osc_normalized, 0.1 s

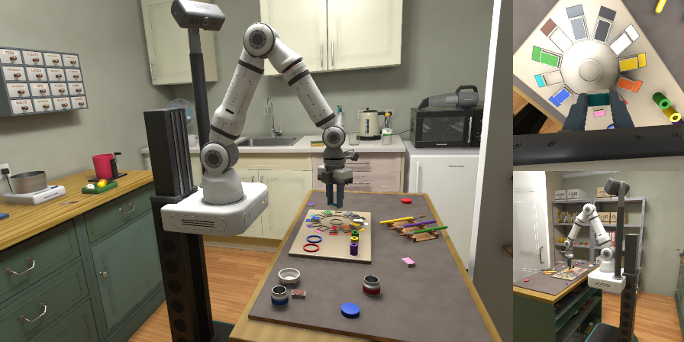R 453 29 105, 0 0 -100, 82 -57 0, 30. Base. Camera 586 -1019 486, -35 91 -24, 94 34 -7

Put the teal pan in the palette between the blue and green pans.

[-0.099, 0.091, -0.025, 0.006, 0.006, 0.053, 0.51, 0.000, 0.000, 0.000]
